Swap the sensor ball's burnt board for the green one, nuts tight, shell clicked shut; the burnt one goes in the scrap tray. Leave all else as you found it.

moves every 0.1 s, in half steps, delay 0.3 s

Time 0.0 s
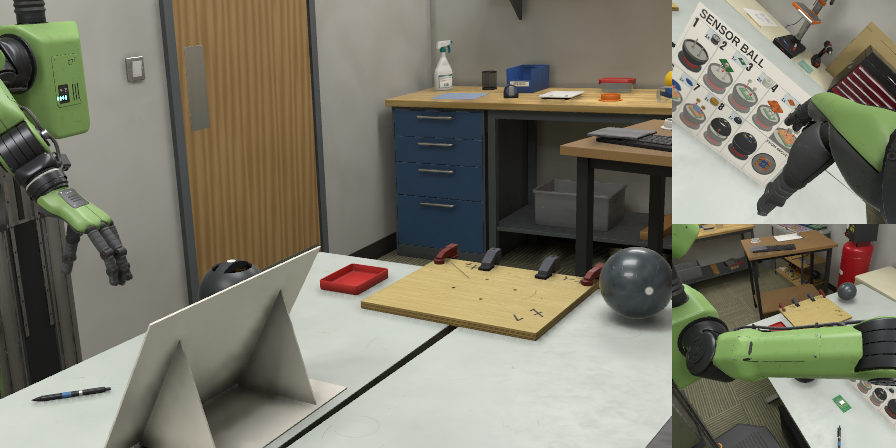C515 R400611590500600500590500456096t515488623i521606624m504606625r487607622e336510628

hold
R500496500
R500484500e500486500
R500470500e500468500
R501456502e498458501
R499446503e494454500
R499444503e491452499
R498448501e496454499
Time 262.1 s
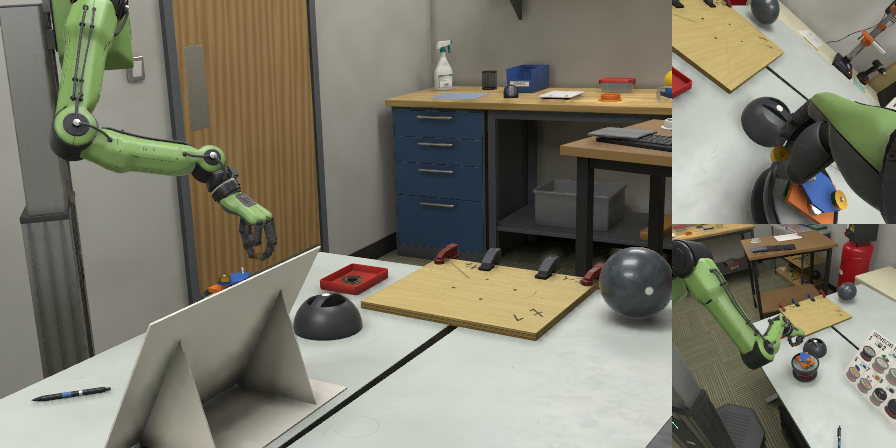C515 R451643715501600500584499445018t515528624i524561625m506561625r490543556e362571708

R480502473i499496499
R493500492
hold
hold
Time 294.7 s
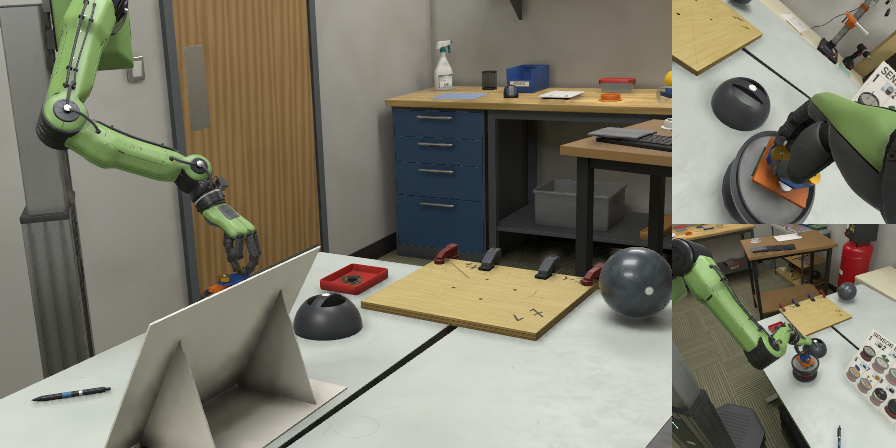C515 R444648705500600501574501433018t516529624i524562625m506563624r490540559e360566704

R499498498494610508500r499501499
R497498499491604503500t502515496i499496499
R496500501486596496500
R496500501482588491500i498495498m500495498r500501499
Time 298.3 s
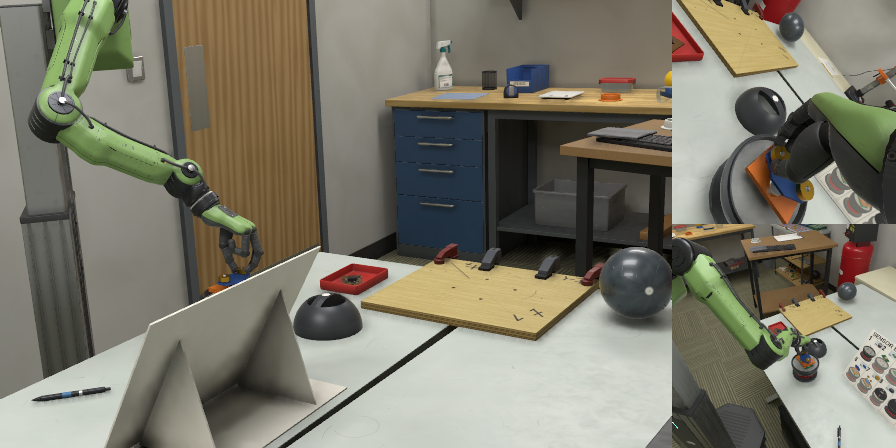C515 R444648705502600492595496469016t516531624i524561625m506563624r490540561e358562700

R501500496506616506500
R501500496500614511500
R499500498495610510500t502520494m499494498r500501499
R498500501491606503500
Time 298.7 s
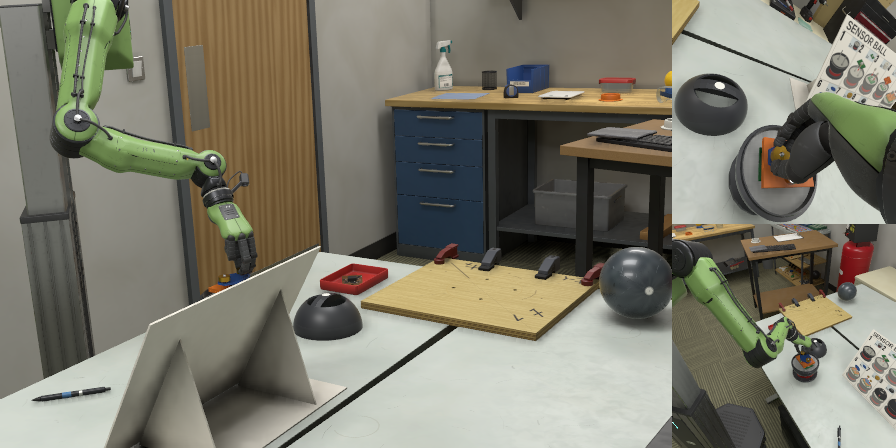C515 R444648705500600505540505408016t515530624i524561625m507562624r490541558e364571709

R496500501486598496500
R496500501481588490500r499501499
R496500501483566489500t501510498i499497499m500497499r500501500
R496500501489536493500t500499500i500499500m500499500r500499500
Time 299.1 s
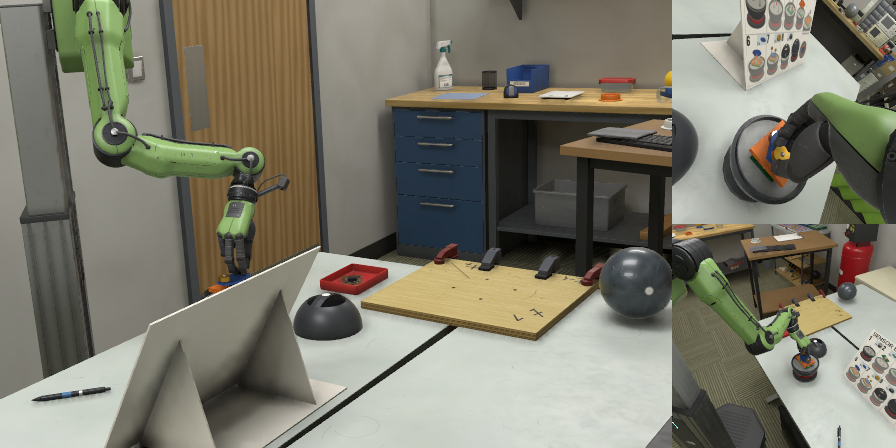C515 R445648705500600502462501408016t515530624i524561625m506563624r490542557e381580722

R497500499501494502500t500498500i500501500m500501500r501499501
R499500496513454508500t500497500i500502500m500502500
R501500496519424510500t500497500i500504500m500504500
R501500497518406509500t499496500i500507500m500505500r500500502
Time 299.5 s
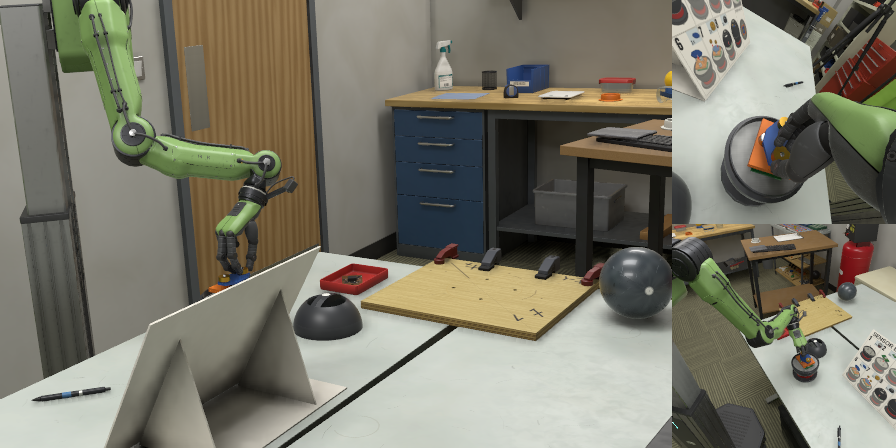C515 R444648705504600491430497429019t515529625i524562626m506563625r490542556e389581727

R501500497512398504500r500499505
R500500500507392495500r499499506
R500500500503386490500i500502500m501501501r499499506
R501500502499384490500
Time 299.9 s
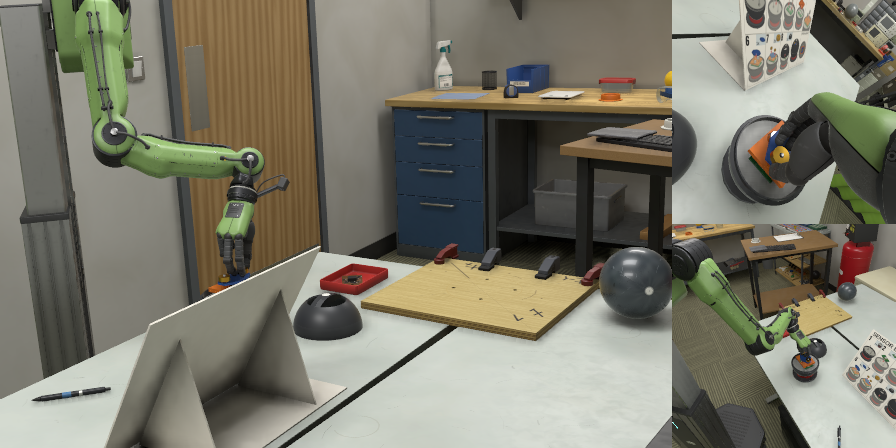C515 R444648705498600504480503402028t515524625i524567626m506568625r491541558e380580722

R501500504494384494500r500500503
R500500506486384496500
R501500508478388499500t500506500i500495500m500494500
R498500507472396499500
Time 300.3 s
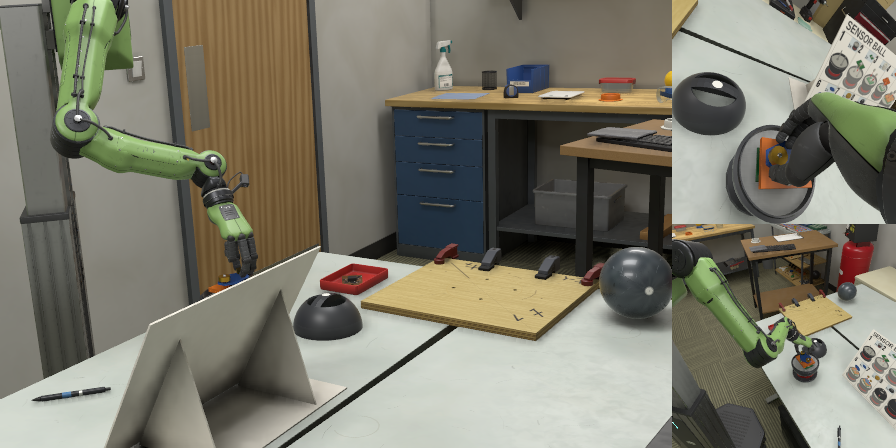C515 R444648704499600503559503419031t515523625i524570625m507569626r490540565e364572709

R498500507467404497500t500506500i500495500m500494500
R495502504464414496500t500505500i500495500m500495500
R497504503471436495500t499501500i500499500m500498499
R497504499484466497500t499508498i500497499m499496498r500500499
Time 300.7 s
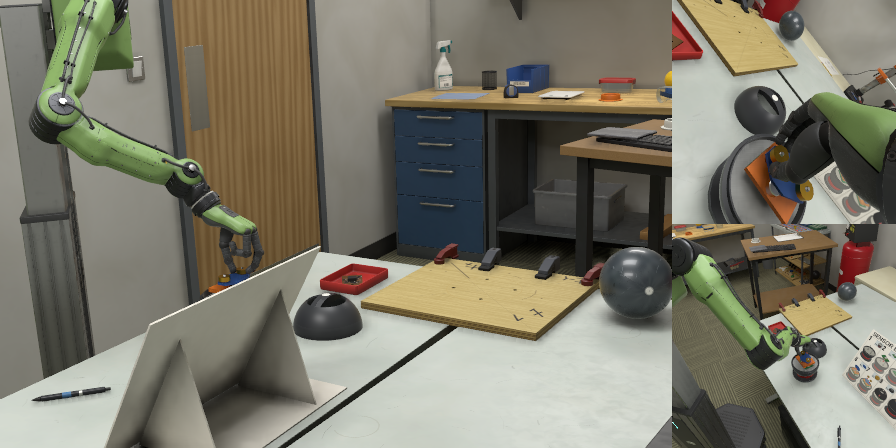C515 R444647705504599485599494486022t516528625i524566625m507565626r490540566e358562701

R501504496502504499500t499515495i499494498m499492496r500500497
R506504494520542503500t500519493i499491497m499490495
R508502493533572503500r500500497
R505500490537588502500t500519494m500489496r500500497
